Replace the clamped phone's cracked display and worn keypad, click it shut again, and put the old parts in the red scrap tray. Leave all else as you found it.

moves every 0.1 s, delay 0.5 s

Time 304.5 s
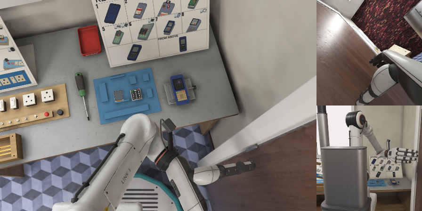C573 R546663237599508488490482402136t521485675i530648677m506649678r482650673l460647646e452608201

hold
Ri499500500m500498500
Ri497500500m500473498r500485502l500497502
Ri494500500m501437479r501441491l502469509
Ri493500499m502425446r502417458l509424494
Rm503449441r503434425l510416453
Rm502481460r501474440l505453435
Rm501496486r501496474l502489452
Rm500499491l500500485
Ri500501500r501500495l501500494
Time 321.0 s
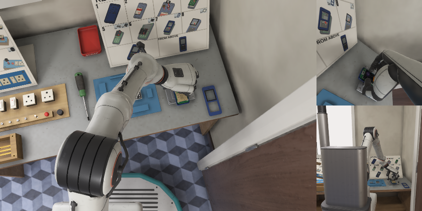C573 R516758344501600500598499522014t524541654i525591656m509561592r486558582l470558575e465627256

R477483496499494498500
R465487494498492497500
R456492493498490497500
R452496492497487496500
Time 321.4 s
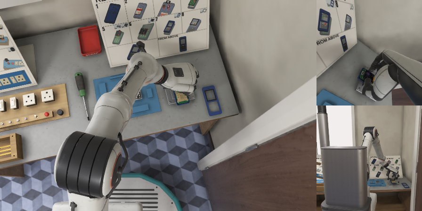C573 R516757344501600500598499521015t525542654i525591656m509564589r486560580l469559573e465626256

R452498491496484496500
R450499491496483496500t500506498i501493497
R450500491496483496500
R451500491496483496500
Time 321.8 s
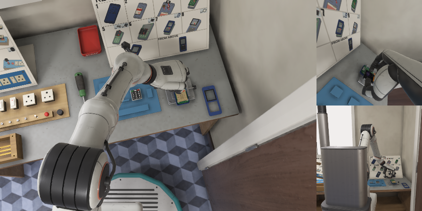C573 R504751343505600499595495531015t525542654i525591656m509564589r485561580l469559573e461622250

R452500492496482496500
R452500492496482496500
R451500492496483496500
R451500492496483497500
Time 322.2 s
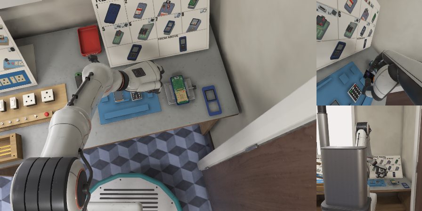C573 R483750339513599496585491552015t525542654i525591656m509564589r485561580l469559573e453619245

R451500494496483497500
R452501498496483496500
R453501505496482496500
R457500517496482496500
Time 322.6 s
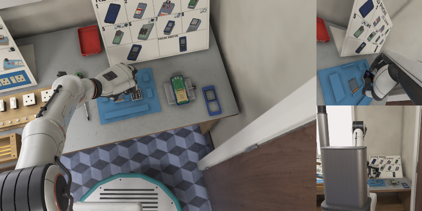C573 R462750336522597495567488573015t525542654i525591656m509564589r485561580l469559573e446617241

R463499527496483497500
R472501536496483497500
R481500542497482496500
R489500546497482496500
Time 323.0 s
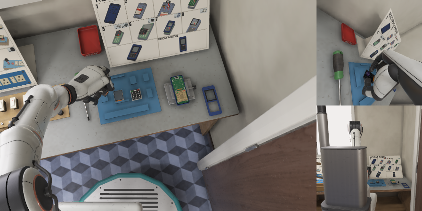C573 R441750335531595497545488589015t525542654i525591656m509564589r485561580l469559573e439617239

R494499548498483497500
R497499548498483497500
R499499548498484497500t499506499
R499499549499486497500
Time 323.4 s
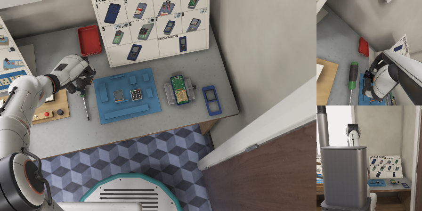C573 R427750348538592499519492598015t525542654i525591656m509564589r485561580l469559573e433621245

R499500547500490498500
R500502542501493499500
R500505535501495500500
R501508523
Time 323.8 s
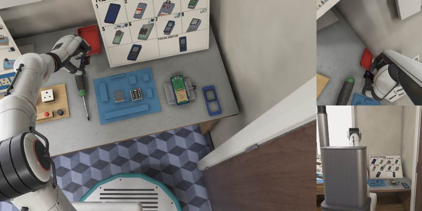C573 R424751369544590504494498600015t525542654i525591656m509564589r485561580l469559573e432628255

R502510513502499501500
hold
R502501501
hold
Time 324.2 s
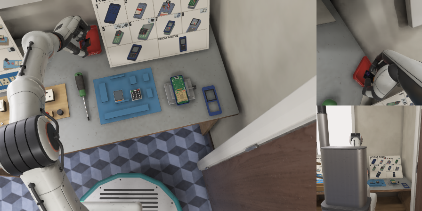C573 R423752388547588508480502598015t524541655i525591656m509564589r485561580l469559573e432638266

hold
hold
hold
R502499500
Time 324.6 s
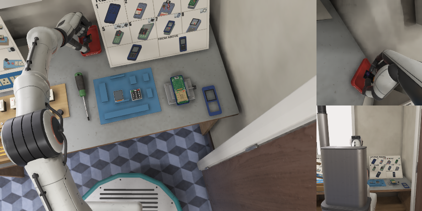C573 R423755393546588509479501598015t524541655i525591656m509564589r485561580l469559573e431643270

hold
hold
hold
R502502501
R504505503
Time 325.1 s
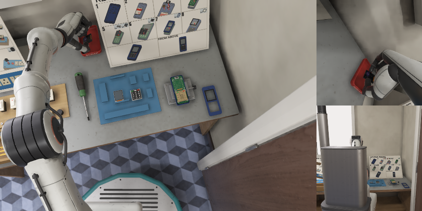C573 R423755393546588510479500598015t524541655i525591656m509564589r485561580l469559573e432643270

R504509503
R502510502
R501509500
R501505499t500504498i501494497
R501502499t500501499i500498499
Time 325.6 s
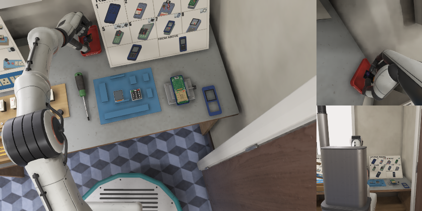C573 R423756394546588510479500598015t524541655i525591656m509564589r485561580l469559573e432644271

Rt500499500i500501500
Rt500499500i500502500
Rt500498500i500503500
Rt500497500i500503500m500499504r500499502l500499502
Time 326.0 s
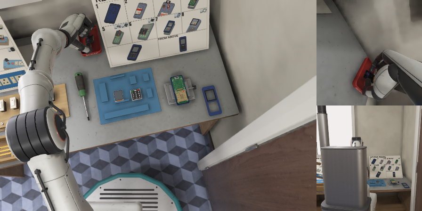C573 R424760395546588510479501598015t524541655i525591656m509564589r485561580l469559573e432646273

Rm500499508r500498506l500498505
Rm500499508r500499505l500499504
Ri499500500m500500509r501496506l501498507
Rm500499507r500497505
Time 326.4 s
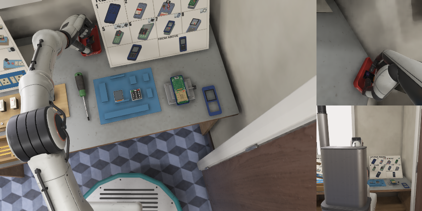C573 R424761395546588510479500598016t524541655i525592656m509564589r485561580l469559573e432647273

Rm500499506r500498504l500500504
Rm500500503r500500503l501500503
Rm500500502l501500502
R500498499r500501502
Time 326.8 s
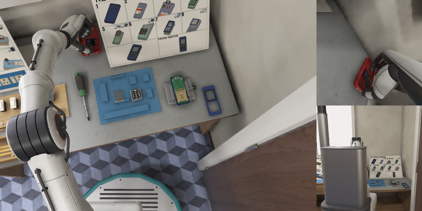C573 R424761395546588510479500598020t524538655i525595656m509563596r486559585l469557577e432647273

R500493499r500501502l500499501
R501486498
R501480491
R501478482
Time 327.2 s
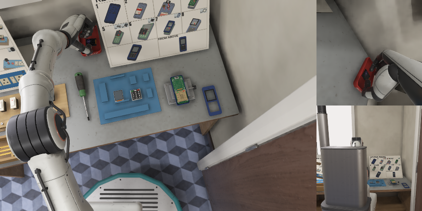C573 R424761395546588510479500598020t524537655i524595656m509562605r486556591l470556583e432647273

R500482469
R500487459
R500493453500503501500
R501496452500507502500
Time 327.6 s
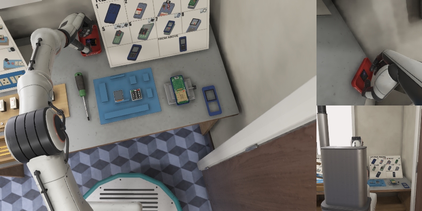C573 R424757394546588510479500598020t524538655i524595656m509562605r486557594l469555585e432645272

R504499452501510502500
R507499452501512503500
R515500455501515504500
R523500459501517504500
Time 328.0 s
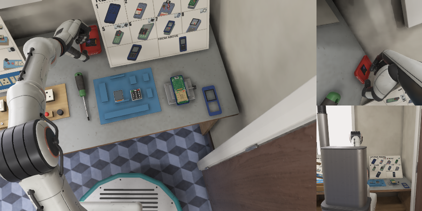C573 R424750380546588511478499598020t524538655i524595656m509562605r486557594l469555585e433634262

R532501464502518505500
R539500470502519505500
R544499478502519505500
R547499484502519504500
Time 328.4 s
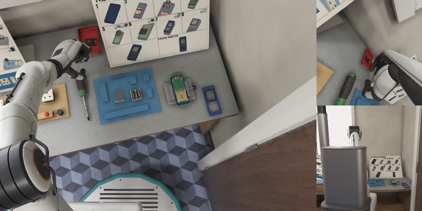C573 R425750360542590508493495600020t524538655i524595656m509562605r486557594l469555585e434624251

R550499489502519504500
R550500492503519505500
R550499494503518505500
R550499494503518504500
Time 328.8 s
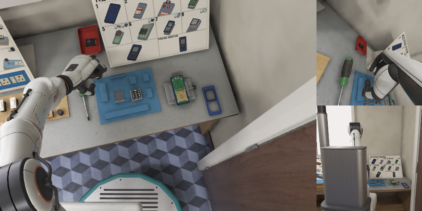C573 R438750345536593502520491598020t524538655i524595656m509562605r486557594l469555585e438619243

R550499494503518504500
R550499493503518504500
R550499493504519504500
R549499494504519504500
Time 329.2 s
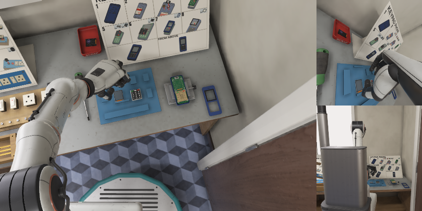C573 R459750340528596497547489588020t524538655i524595656m509562605r486557594l469555585e444617240

R549499494503518504500
R549499493503518504500
R549500493504518504500
R548501493504518504500
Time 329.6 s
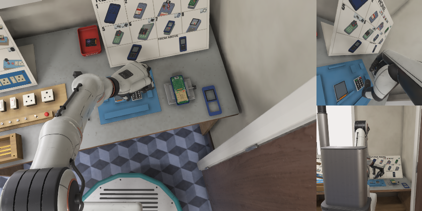C573 R480750338519598495569490572020t524538655i524595656m509562605r486557594l469555585e451616240

R542503493503516503500
R535504495502514503500
R524507496502512502500
R513509498502509501500
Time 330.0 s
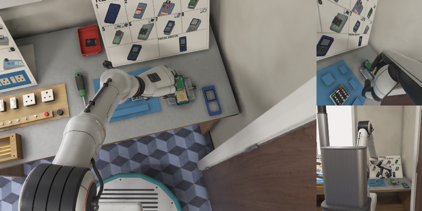C573 R500750335510599496587493549020t524538655i524595656m509562605r486557594l469555585e457617242

R504506499501505500500
R501501499
hold
hold
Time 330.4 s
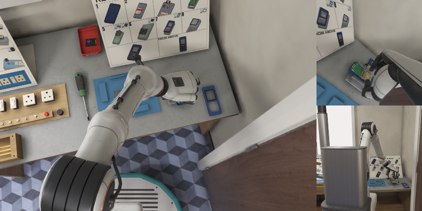C573 R517752333503600499596498528020t524538655i524595656m509562605r486557594l469555585e464619244

hold
hold
hold
R499499499
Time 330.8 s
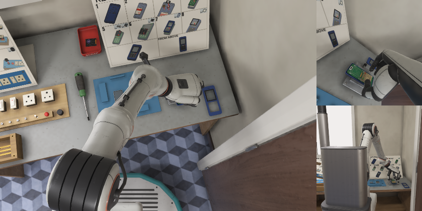C573 R519754332502600500598498522020t524538655i524595656m509562605r486557594l469555585e465620247

hold
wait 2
R500504499
R500508499
R500508500
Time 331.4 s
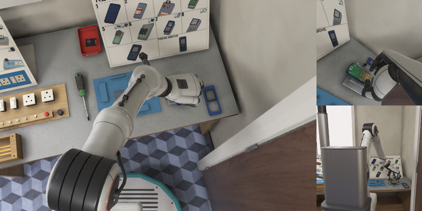C573 R519754332502600500598498522020t524538655i524595656m509562605r486557594l469555585e465621247

R500505500
R499503499
hold
hold
Rt500503499i500498500
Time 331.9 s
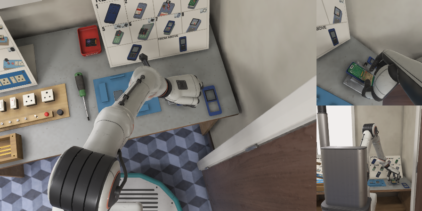C573 R519757332502600500598498522020t524538655i524595656m509562605r486557594l469555585e466621248

Rt500505500i500495501
hold
Rt500503500i500495500
Rt500500499i500498498
Rt500502498i501495497m500500497r500501497l501501498
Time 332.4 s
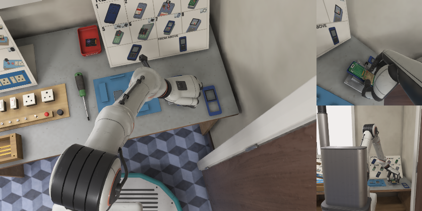C573 R518758332502600500598498522020t524538655i524595656m509562605r486557594l469555585e466622249

Rt500505497i501493497m500499495r500500496l501501496
Rt501507498r500500496
Rt501508498i501493498m500500495r500500496l501501496
Ri501492497m500500495r500500496l501501496
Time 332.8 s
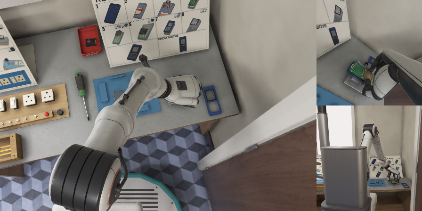C573 R518758332502600500598498522015t524541655i524592658m509562605r486557594l469555585e466622249

R500498499t501508497m500500496r500501496
Rm500500496r499501496l500501497
Rm500500496r499501496l500501497
Rm500500496r499501496l500501497
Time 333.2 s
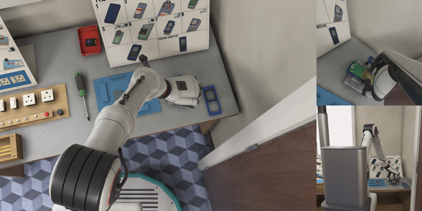C573 R518758332502600500598498522014t524540655i525590656m509561600r486557589l470556581e466622249

Rm500501497l500501497
R500498500m500502498r500502498
R500493500
R497487499m500502498r500502499
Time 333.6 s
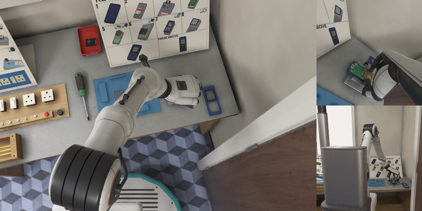C573 R518758332502600500598498522015t524540655i525590657m509561594r486558584l470558576e466622249

R486484499500497499500
R474485501499493499500
R462489502498491498500
R454493502497488497500
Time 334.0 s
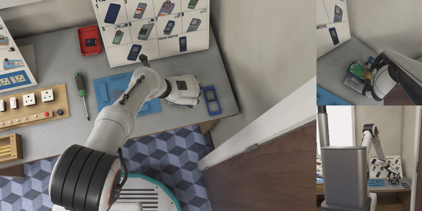C573 R518757332502600500598498522015t524540655i525590657m509563590r486559580l469559573e466622249

R450496502497485497500
R449498502496482497500
R449499502496481497500
R449500502496482497500
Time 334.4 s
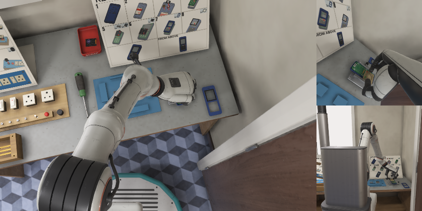C573 R511751333503600500596497528016t524540655i525590657m509564589r486560580l469559573e463619245

R449500502496481497500
R449501502496481497500
R449500502496481497500
R449500502496481497500
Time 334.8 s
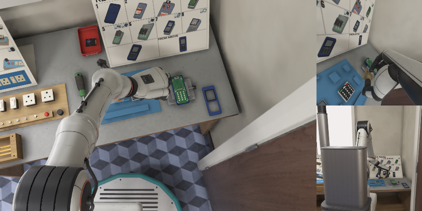C573 R489750334510599496586493550016t524540655i525590657m509564589r486560580l469559573e455617241

R449500502496482497500
R449500504496481497500
R450500508496481497500
R452500513496481497500
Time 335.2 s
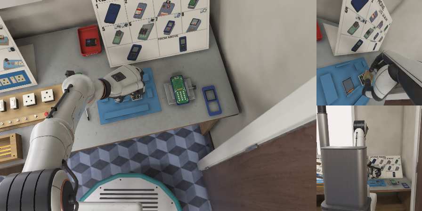C573 R468750335518598494569492572016t524540655i525590657m509564589r486560580l469559573e448616239

R456500522496481497500
R462500530496482498500
R471500537496482498500
R478499543497481497500
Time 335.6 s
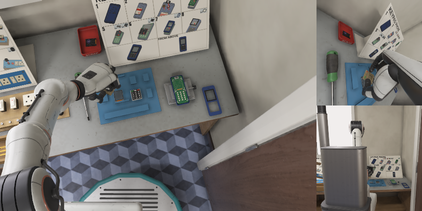C573 R446750337527596494545493589016t524540655i525590657m509564589r486560580l469559573e442616239

R487499547497481497500
R494499549498481498500
R498499550499484499500
R499500549499488499500
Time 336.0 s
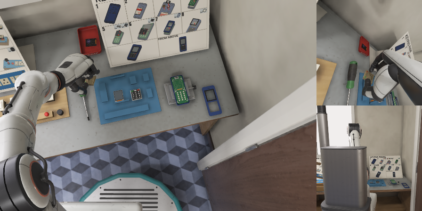C573 R428750348534594496519497598016t524540655i525590657m509564589r486560580l469559573e436620244

R499502544500492499500
R500504537501495500500
R501506525
R502508514502499501500
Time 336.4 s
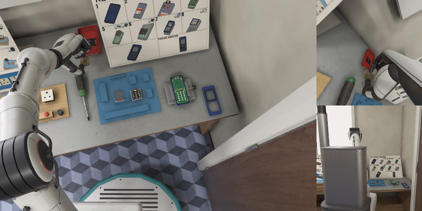C573 R423751369540592500491504600016t524540655i525590657m509564589r486560580l469559573e433628255

R502506506
hold
hold
hold
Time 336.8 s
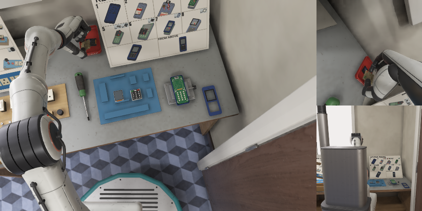C573 R422752386541591502481506598016t524540655i525590657m509564589r486560580l469559573e433638266

hold
hold
R502499499
hold
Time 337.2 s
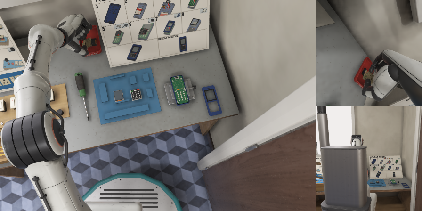C573 R422755389541591503481505598016t524540655i525590657m509564589r486560580l469559573e433641269

hold
hold
R501503500
R501507500
R501510499
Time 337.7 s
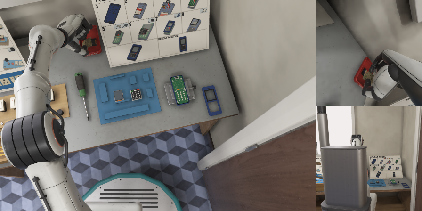C573 R422755389541591504481505598016t524540655i525590657m509564589r486560580l469559573e433641269

R501509499
R501508499
R501506499t500506498i501494498
Rt500502499i500498499
Rt500499500i500501500
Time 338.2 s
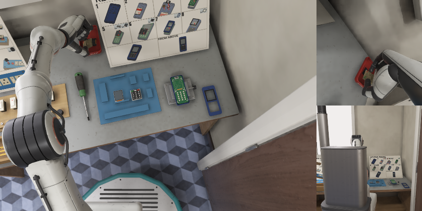C573 R422757389541591503481505598016t524540655i525590657m509564589r486560580l469559573e433642270

Rt500498500i500502500
Rt500497500i500503500
Ri500504500m500498506r500499502l500499502
Rt500499500m500497510r500497509l501497508
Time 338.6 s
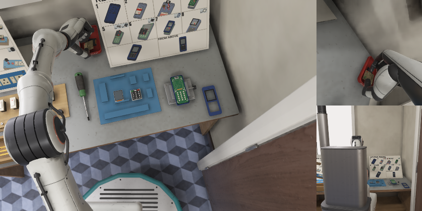C573 R423761389541591504481505598016t524540655i525590657m509564589r486560580l469559573e433643271

Rm500497511l500499506
Rm500500509r500499504l500499503
Rm500501506r500500503l500500502
Rm500501504r500500503
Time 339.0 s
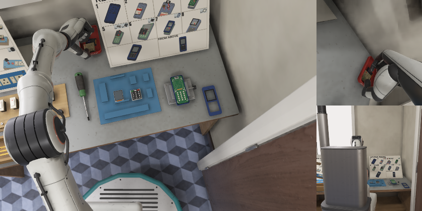C573 R423760389541591504481505598020t524538655i524593657m509564589r486560580l469559573e433643271

Rl501500502
Rr500500503l501500502
Ri499501500r500500503l500500502
R501497499l500500502
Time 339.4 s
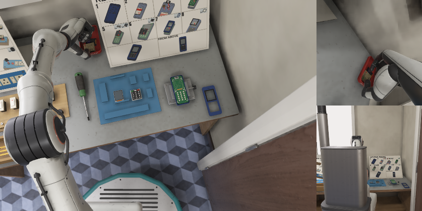C573 R423760389541591504481505598020t524537655i524595657m509561602r486557588l469557579e433643271

R501494499l500499502
R501490499l501499501
R501488498
R500487495
R500486491
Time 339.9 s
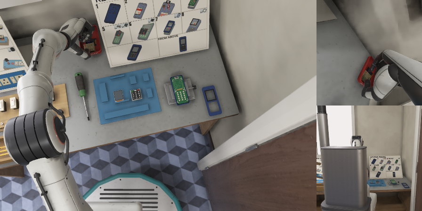C573 R423760389541591504481505598020t524537655i524596657m509562605r486557593l469557583e433643271

R501486485
R502489480
R501492477
R501494474
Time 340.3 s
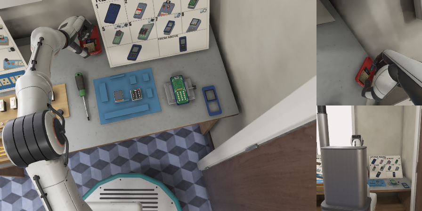C573 R423757389541591504481505598021t524537655i524596657m509562605r486557594l470556584e433642270

R501495472500502500500
R502497472500505501500
R502498473501508502500
R502499473501511502500
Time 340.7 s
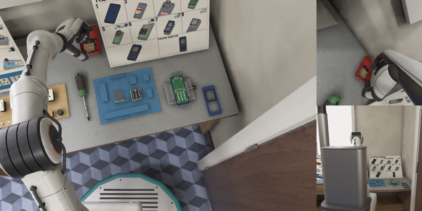C573 R423752382541591504480504598021t524537655i524596657m509562605r486557594l470556584e434636264

R503499473502514503500
R505499473502517503500
R507499473502518503500
R509500474503519504500
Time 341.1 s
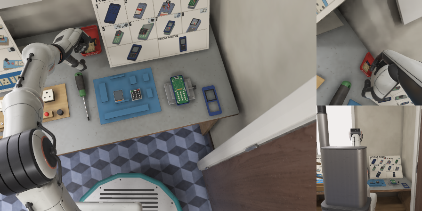C573 R423750370540592504485503599021t524537655i524596657m509562605r486557594l470556584e434629257

R512499475503519504500
R514499476503519504500
R517499478503519503500
R521500479502518503500
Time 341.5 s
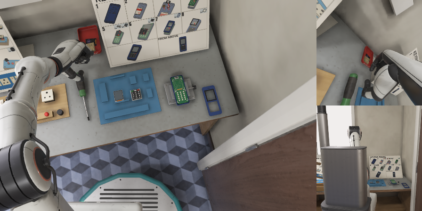C573 R424750359535594499507498600021t524537655i524596657m509562605r486557594l470556584e434625251

R523499482502518504500
R525499485503519504500
R526499487503519504500
R527500489503519504500
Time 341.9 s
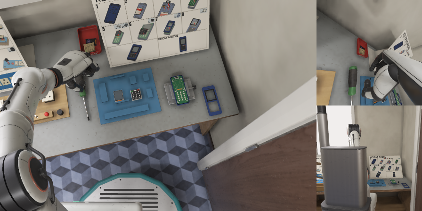C573 R428750348528596496534494594021t524537655i524596657m509562605r486557594l470556584e434621246

R528500491503518503500
R527502491503518503500
R525503491503518504500
R524505491503519504500
